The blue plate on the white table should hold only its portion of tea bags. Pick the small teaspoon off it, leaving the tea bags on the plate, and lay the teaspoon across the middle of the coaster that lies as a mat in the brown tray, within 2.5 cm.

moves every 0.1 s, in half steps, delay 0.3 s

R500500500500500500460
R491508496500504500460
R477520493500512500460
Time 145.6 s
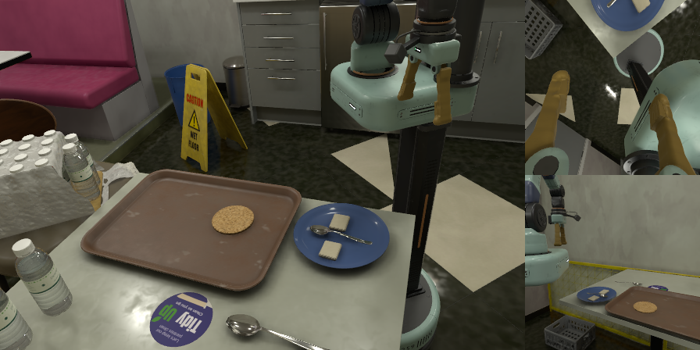C534 R564585416500600500475500597100e558507463

R458534489500520500500
R443546481500526500460
R434560477498528501460
R429572476498530501460
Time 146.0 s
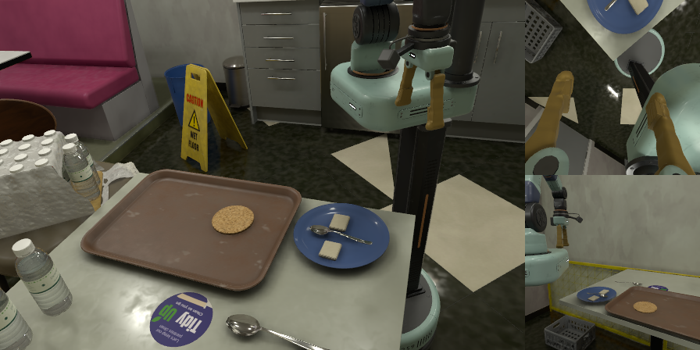C534 R560589415500600500482500598068e557508460

R427580477499530503460
R431584477499530503460
R438590480499530503478
R445594483498530501500
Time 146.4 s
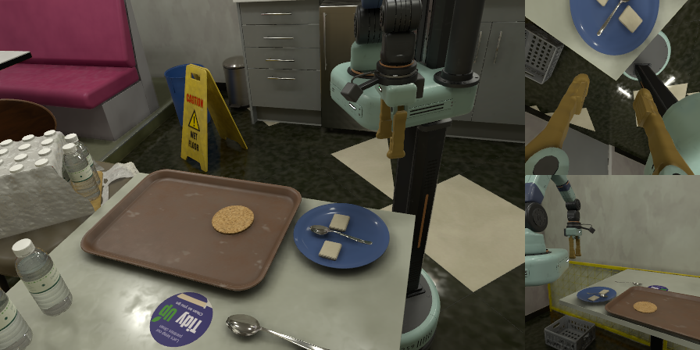C534 R546603410501600501503499600038e551513449

R456590485498530501500
R468580489498530504500
R479562492498526504500
R488546496498522501500
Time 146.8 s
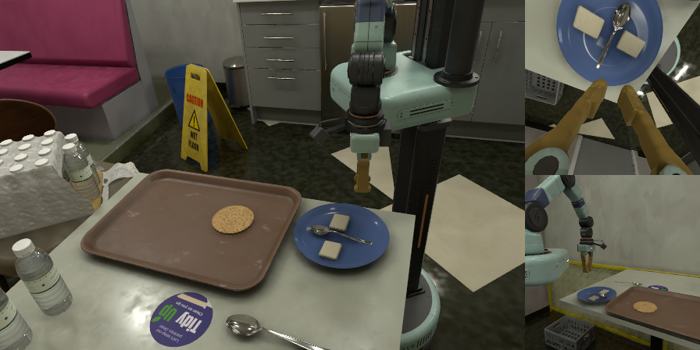C534 R534622406501600501524499597016e543525438

R493528497498516501500
hold
hold
hold
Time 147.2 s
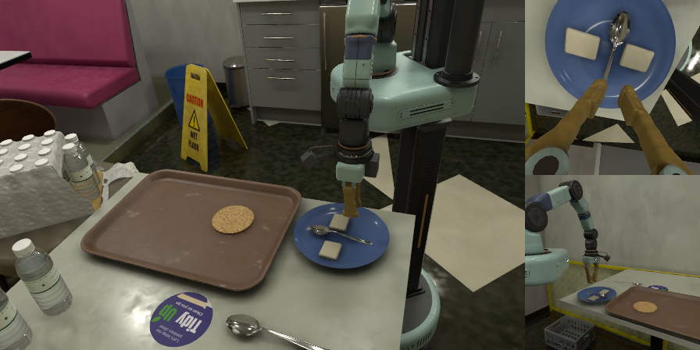C534 R531633405500600501540499592016e541532433

hold
R498524497
R495546491
R496558490
R497554492
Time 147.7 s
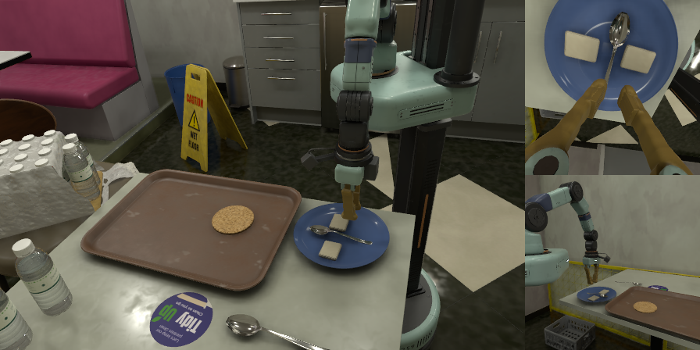C534 R531634405500600500540500592016e540534432

R499544498
R500532500
R500522500
R500514500500500500483
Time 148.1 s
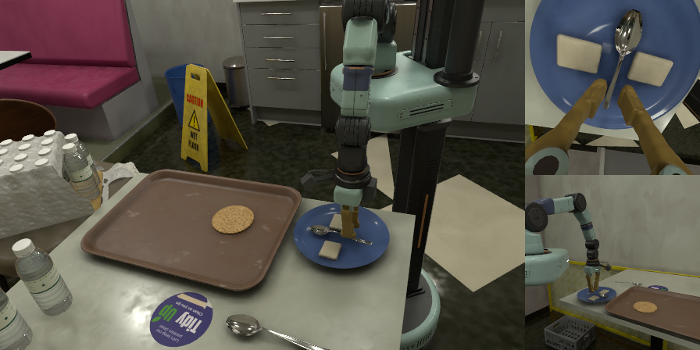C534 R530646403500600500540500592016e539543428

R499508498
hold
hold
hold
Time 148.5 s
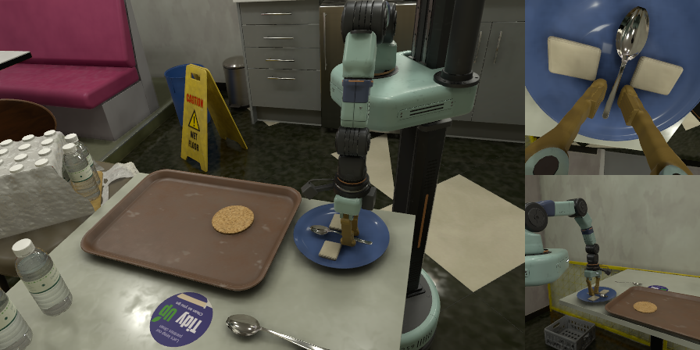C534 R530649403500600500540500592016e539546428

hold
hold
hold
R497486502
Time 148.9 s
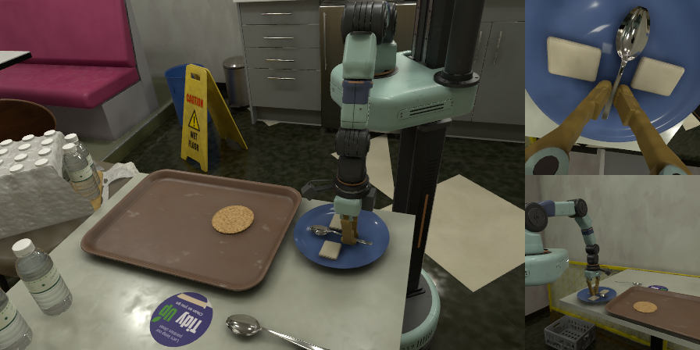C534 R530649403500600500540500592005e539546428

R493468504
R480452510
R465442515
R437442523
R413448530
R397464538
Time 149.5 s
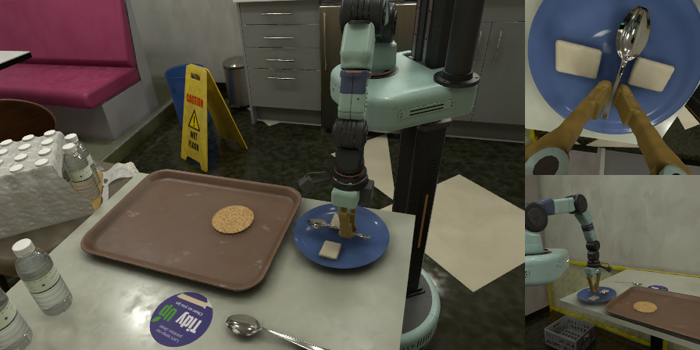C534 R527642404500600500540500592005e537539431

R392478541501502502500
R389492541
R389502541
R389512541
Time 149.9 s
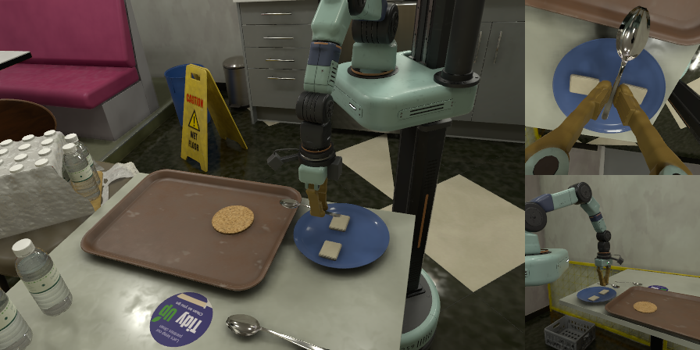C534 R509633411501600500541500591005e526535439

R392520539
R408528534
R425534527
R449534520
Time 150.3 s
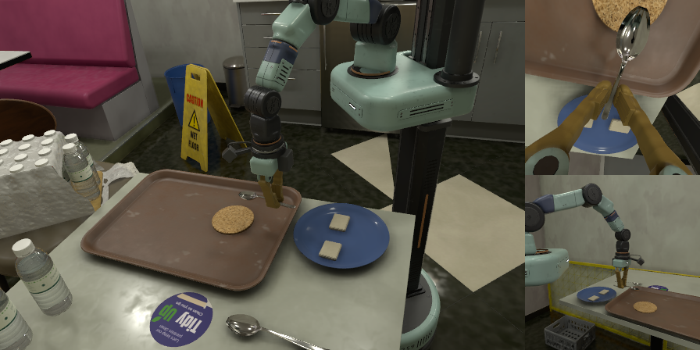C534 R487633419501600500541500591005e515543445

R468530513501502502500
R484518505
hold
hold
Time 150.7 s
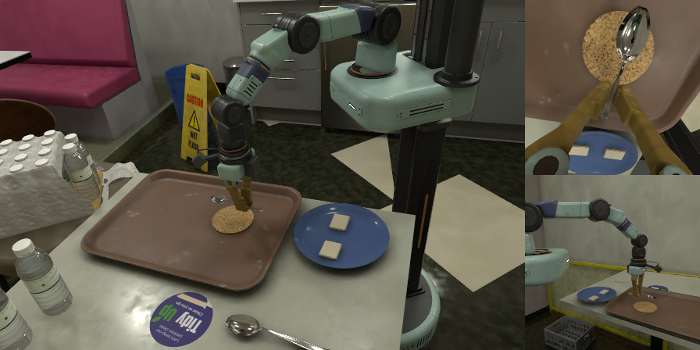C534 R473640424501600500541500591005e510556448

hold
R499512498
R499524498
R500530500
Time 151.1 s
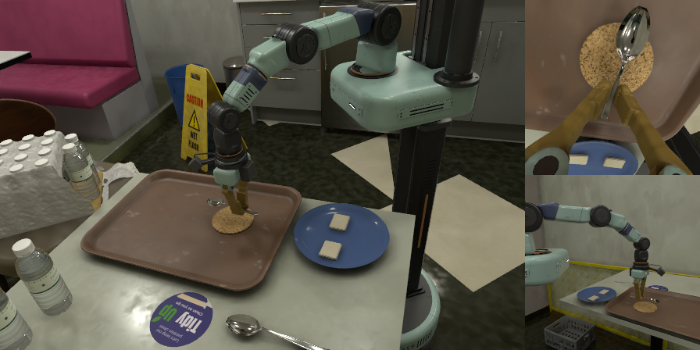C534 R472641425500600500542500591005e510557448

R500524500
R500518500
R500514500
hold
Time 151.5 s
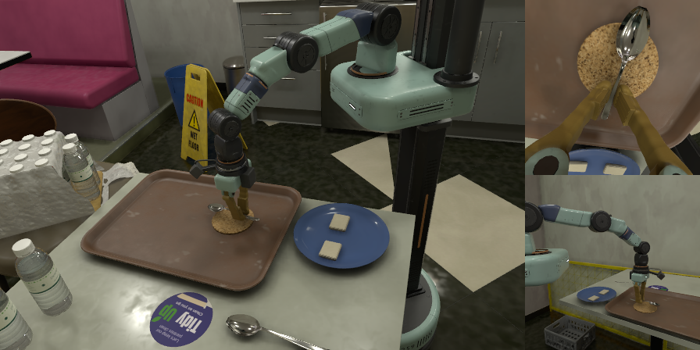C534 R472646424500600500542500591005e510563448

hold
hold
R500500500500500500510
R500500500500500500509
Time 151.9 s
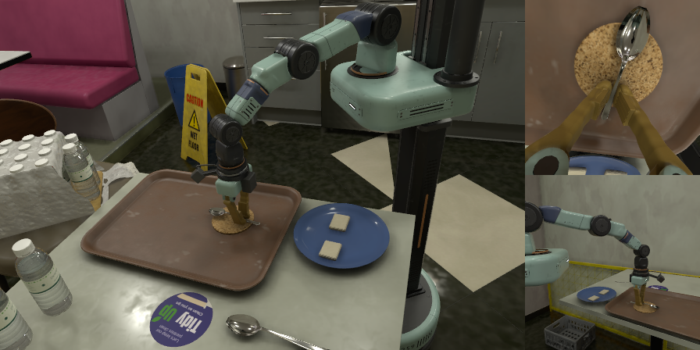C534 R472648424500600500542500591005e510565448

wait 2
R500498500
R500486500
R500470500500500500540
R502450503500500500540
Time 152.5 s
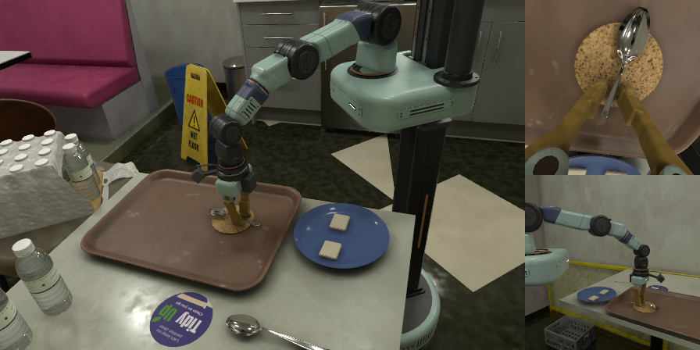C534 R472648424500600500542500591015e510565448

R506434506500500500540
R510424508500500500540
R514422508500500500540
R514434508500500500540
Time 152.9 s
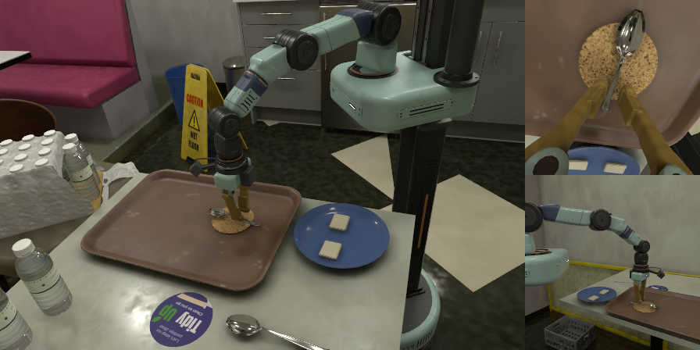C534 R472641424500600500542500591015e510554449

R512452509502500499525
R508476505
hold
R500500500
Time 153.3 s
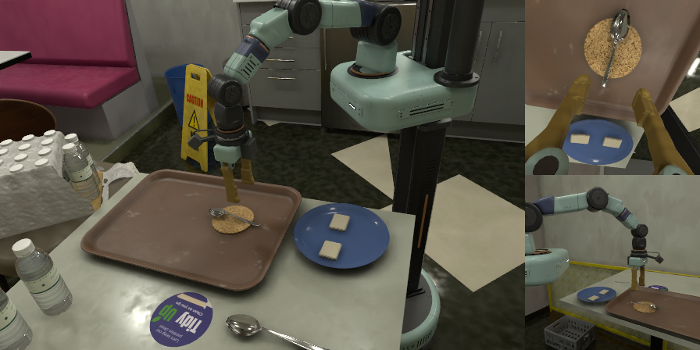C534 R475626426499600500542501591065e513541450

hold
hold
hold
hold
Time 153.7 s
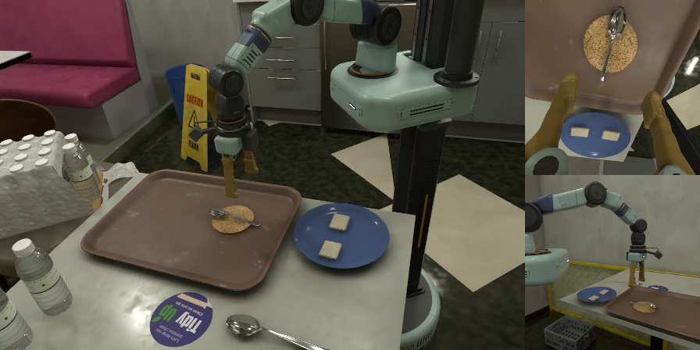C534 R475624426500600501542500591080e513540450

hold
hold
hold
hold
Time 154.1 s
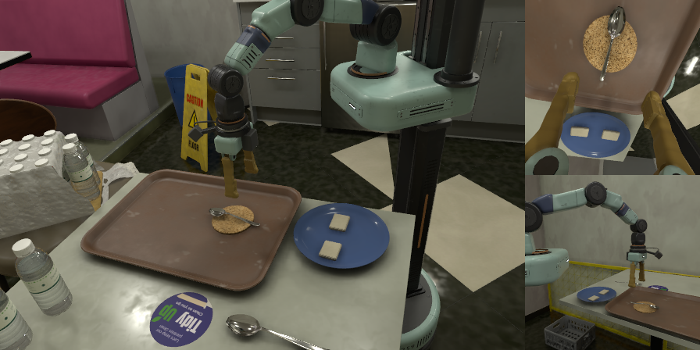C534 R475624426500600501542499591080e513540450

hold
hold
hold
hold
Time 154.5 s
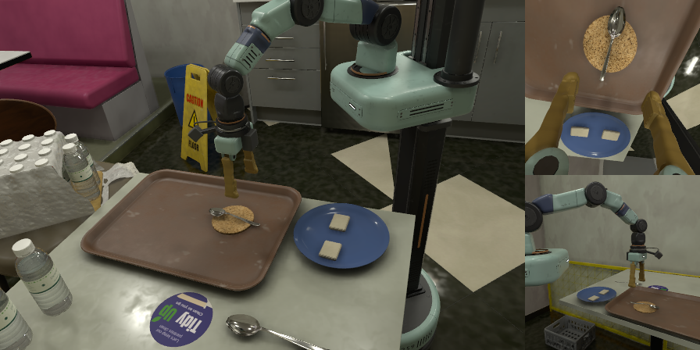C534 R475624426500600501542499591080e513540450

done
